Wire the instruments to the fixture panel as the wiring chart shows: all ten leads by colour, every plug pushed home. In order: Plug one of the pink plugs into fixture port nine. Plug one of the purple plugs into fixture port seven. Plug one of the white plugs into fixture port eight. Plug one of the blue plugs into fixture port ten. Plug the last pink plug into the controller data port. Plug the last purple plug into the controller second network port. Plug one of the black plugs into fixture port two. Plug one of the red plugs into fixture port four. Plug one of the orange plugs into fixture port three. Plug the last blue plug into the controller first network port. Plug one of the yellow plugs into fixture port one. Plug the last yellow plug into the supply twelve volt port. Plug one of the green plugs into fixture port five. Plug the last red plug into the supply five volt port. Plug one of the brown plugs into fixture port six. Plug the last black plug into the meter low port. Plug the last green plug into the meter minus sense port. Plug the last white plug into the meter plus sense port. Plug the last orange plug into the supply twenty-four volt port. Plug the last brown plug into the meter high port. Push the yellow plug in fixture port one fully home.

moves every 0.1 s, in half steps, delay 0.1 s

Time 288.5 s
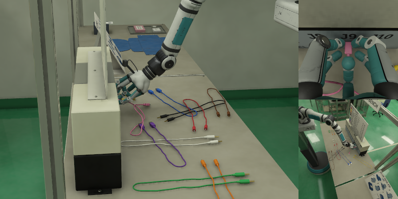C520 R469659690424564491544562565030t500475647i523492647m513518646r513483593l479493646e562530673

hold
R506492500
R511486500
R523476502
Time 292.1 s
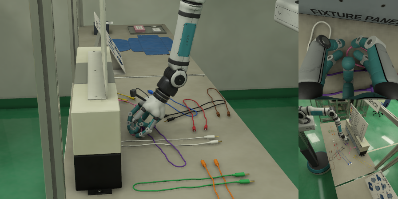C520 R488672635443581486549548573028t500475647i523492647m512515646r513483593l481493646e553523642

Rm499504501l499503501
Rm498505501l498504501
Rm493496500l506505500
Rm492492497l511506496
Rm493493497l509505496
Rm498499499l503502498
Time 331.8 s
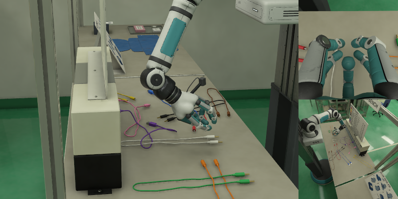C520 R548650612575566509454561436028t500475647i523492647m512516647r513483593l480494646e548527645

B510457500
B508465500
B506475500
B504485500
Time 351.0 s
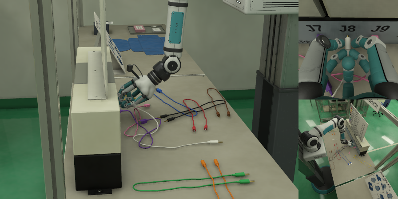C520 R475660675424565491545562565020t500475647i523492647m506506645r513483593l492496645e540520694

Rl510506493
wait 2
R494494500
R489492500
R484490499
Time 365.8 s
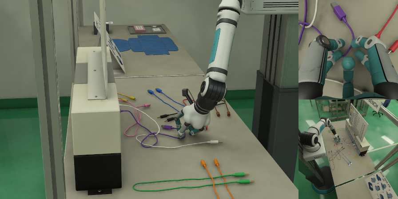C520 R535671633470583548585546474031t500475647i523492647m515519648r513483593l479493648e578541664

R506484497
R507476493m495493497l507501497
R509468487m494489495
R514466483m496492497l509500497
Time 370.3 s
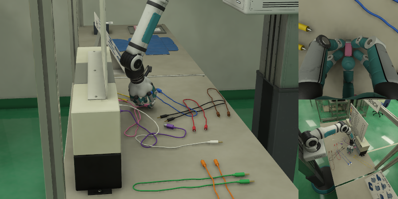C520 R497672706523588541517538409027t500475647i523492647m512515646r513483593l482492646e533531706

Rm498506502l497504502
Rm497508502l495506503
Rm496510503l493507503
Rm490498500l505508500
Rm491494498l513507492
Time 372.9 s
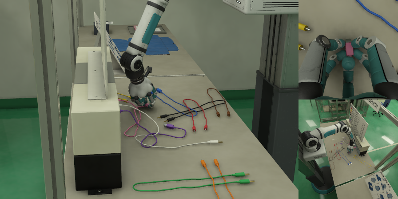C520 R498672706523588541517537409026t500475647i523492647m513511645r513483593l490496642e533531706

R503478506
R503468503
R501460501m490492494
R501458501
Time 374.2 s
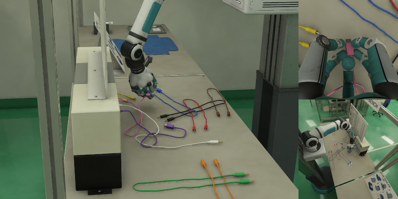C520 R498661707523588541517538409026t500475647i523492647m512513647r513483593l491497642e533520706

R506498517500486500500
R512498531500474500500
R517500540500464500500
R517500549500454500500
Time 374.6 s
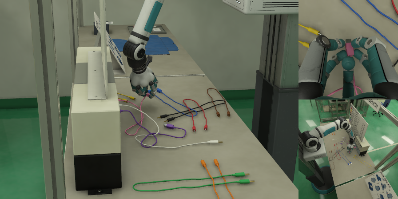C520 R499661710518588543527538411026t500475647i523492647m512513647r513483593l491497642e533518706

R516500553501448501500
R515500552501446501500
R510498548500446500500
R504498542500444500500
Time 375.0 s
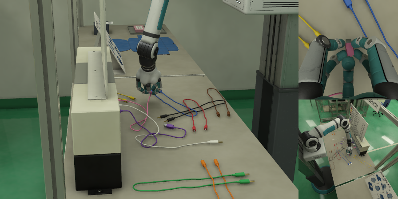C520 R501662722499588547561538431026t500475647i523492647m512513647r513483593l491497642e533510708

R500498535499444501500
R497500524499446501500
R495504512500450500500
R496514499500460500500
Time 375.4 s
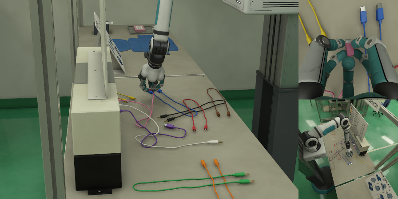C520 R500662728480589542584538460026t500475647i523492647m512513647r513483593l491497642e533507711

R495522493500470500500
R497528494501480501500
R498530496500490503500
R500526500
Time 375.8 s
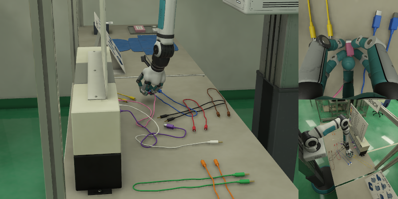C520 R499668727472588538590538478026t500475647i523492647m512513647r513483593l491497642e532513710

R501520501
R501512501
R501506501
hold
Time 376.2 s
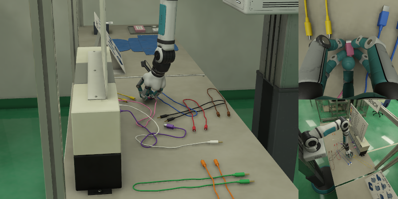C520 R499672726472588538590538478026t500475647i523492647m512513647r513483593l491497642e532516709

hold
Rm502502500l494498500
Rm503504500l493498500
Rm504505500l493498500
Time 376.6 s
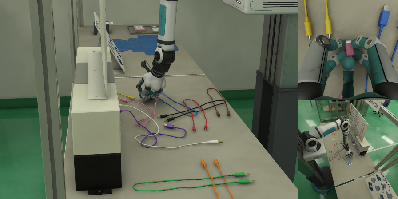C520 R499672726472588538590538478026t500475647i523492647m513512646r513483593l488496642e532516710

Rm504506501l493498500
Rm503505502l493498499
Rm500503503l494498500
Rm497499502
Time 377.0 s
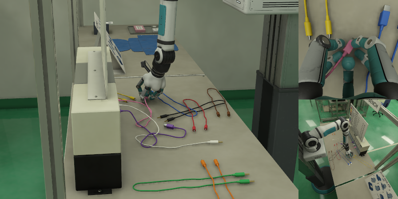C520 R499672726472588538590538478029t500475647i523492647m515515646r513483593l480493641e532516710

Rm494497501
Rm494497500
Rm494498500
Rm495500499
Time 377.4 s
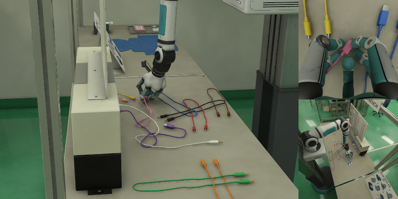C520 R499672726472588538590538478026t500475647i523492647m513512647r513483593l478492642e532516710

Rm498503499
Rm502508500
R500500503500508500500m503507500
R501500501500518500500m504507500
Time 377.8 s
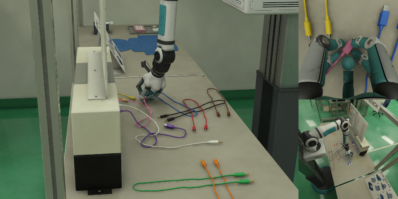C520 R499672726472588538590538478025t500475647i523492647m511512646r513483593l477492642e532516710

R501498501500534500500m506507502
R500498503500546500500m507506504
R500498503500554500500m504500503
R500500503500556500500m499495501
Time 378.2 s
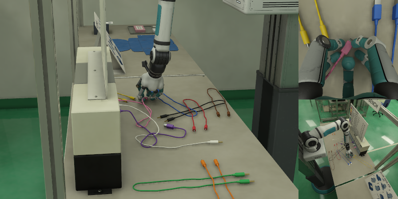C520 R499672727483588544580538454030t500475647i523492647m516516646r513483593l477492642e531518709

R500498503499554499500m496494500
R500494503499548499500m493496500
R500482503500534500500m495499500
R500472503500520500500m499502500l501500501
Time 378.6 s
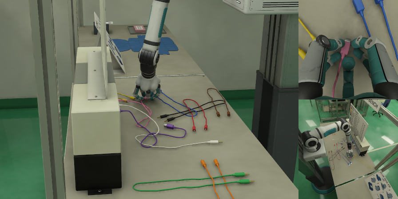C520 R499671727501588547557538427026t500475647i523492647m512511647r513483593l477492642e530519711

R500462503499510501500m501504500l502501502
R503456503m501504500l505502501
R503462503m500503500l504502501
R501474501m500502500l503501502
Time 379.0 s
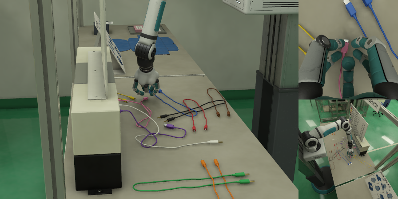C520 R499663727504589546552538424027t500475647i523492647m512514647r513483593l480493643e531512712

R500486503l501500502
Rl499500502
hold
hold
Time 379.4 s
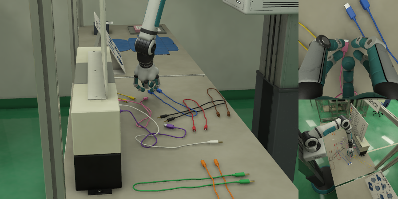C520 R499661727504588546552538424028t500475647i523492647m512516647r513483593l481494646e531510712

R497496500500494500500
R490492496500486500500
R481486494500476500500
R474482490500466500500
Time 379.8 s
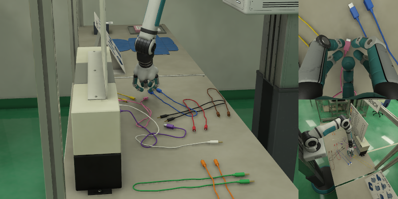C520 R497660726501588547558538428028t500475647i523492647m512516647r513483593l480494646e532510712

R464478486500456500500
R458476483500448500500
R458474483500446500500
R458476483499448501500
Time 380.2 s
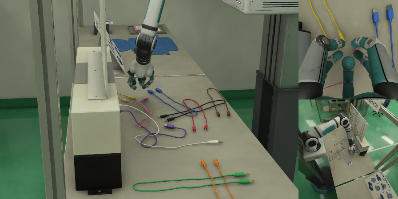C520 R488655723485588544579537452028t500475647i523492647m512516647r513483593l480494646e533506711

R461486486499454501500
R470500491500462500500
R479514494500472500500
R487524496499482501500
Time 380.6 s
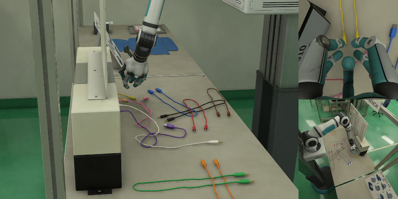C520 R480655719471589537591537481028t500475647i523492647m512516647r513483593l480494646e533505711

R496526499
R500520500
R501510501501498501500
hold
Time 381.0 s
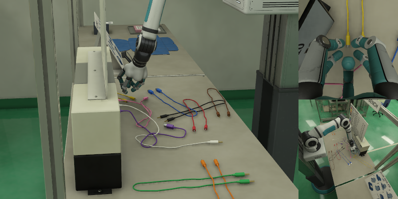C520 R479659718470588535591538484028t500475647i523492647m512516647r513483593l480494646e532508711

hold
R499504507
R493514513
R488524519499498499500
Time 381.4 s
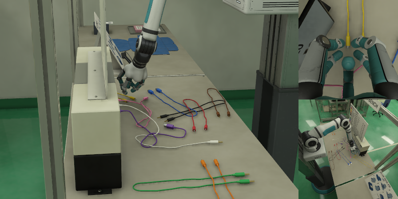C520 R478660719469588536591538485028t500475647i523492647m512516647r513483593l480494646e532509711

R485532522
R485538522499498501500
R489538517
R495532512500498500500
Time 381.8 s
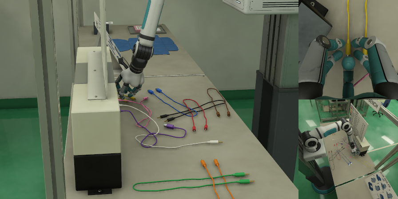C520 R474669723469588535592538486028t500475647i523492647m512516647r513483593l480494646e529519715

R497524506
R500514503
R502510504m499502500l499500501
Rm498505501l498500503
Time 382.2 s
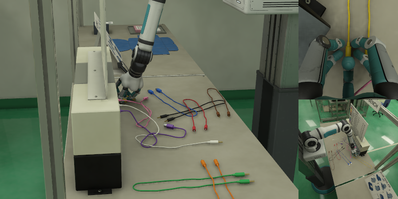C520 R474672724469588535592538487028t500475647i523492647m513514646r513483593l482493645e529522715

Rm497507501l498502503
Rm495509501l497503503
Rm493510501l494502503
Rm489499500l506504500
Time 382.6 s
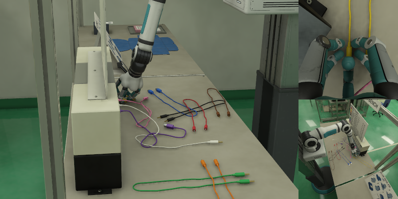C520 R473672724468588534592538487029t500475647i523492647m514517646r513483593l483495646e529522715

R506510505500500500500m491495498l511503496
hold
hold
Rl504502499
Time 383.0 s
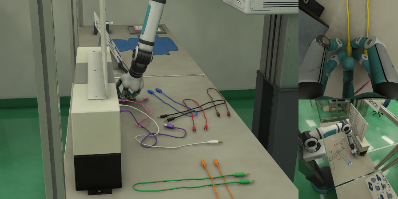C520 R474672724469588535592537487025t500475647i523492647m510511645r513483593l491497644e529522715

Rm495501500l504502499
Rl505503498
Rm495502500
Rl505503498
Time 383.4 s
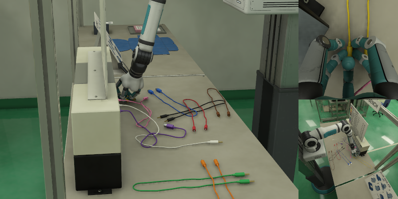C520 R474672724469588535592537487025t500475647i523492647m511511645r513483593l492498645e529522715

Rl505503498
Rl505503498
Rl505503498
Rl505503498
Rm494502501
R500498503l505503498
R500492503m495502501
R500482503l506503497
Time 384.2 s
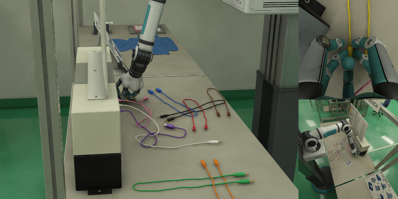C520 R474672724469588535592537487026t500475647i523492647m511513647r513483593l493498646e529521715

R501470501m496499499l506504497
R503460503m494496498l507502497
R503458503
R501468501l507503496
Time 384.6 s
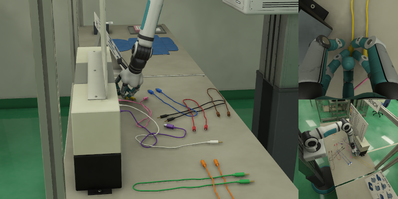C520 R474665724468588534592538487026t500475647i523492647m508515647r513483593l496499645e529514715

R501480501m496498499l505503497
R503490503l503502498
hold
Rm498498499
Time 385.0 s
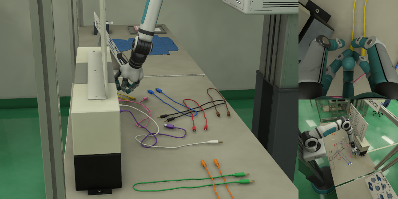C520 R474662724469588535592538487024t500475647i523492647m503514647r513483593l503501642e530512716

R501498501
Rm507504500l493498502
Rm508503501
Rm508502500
Rl493497501
Rl493497501
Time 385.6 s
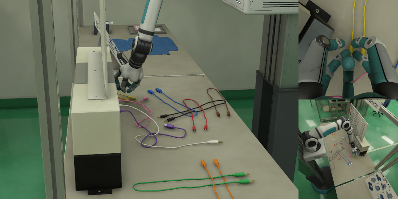C520 R474662724469588535592538487027t500475647i523492647m510516647r513483593l497499643e530512715

Rl493498501
Rl492497502
Rl491497502
Rl492497502
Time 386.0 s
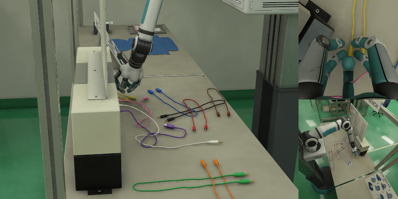C520 R474662724469588535592538487028t500475647i523492647m512516647r513483593l488496645e530512715

hold
hold
R504504501500504500500
R506510503500506500500
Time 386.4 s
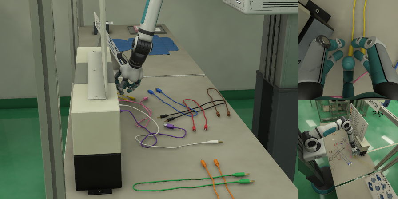C520 R474662724469588535592538487028t500475647i523492647m512516647r513483593l481494646e530512715

R509520503500508500500
R510526504500510500500
R509530503500508500500
R509530503500506500500
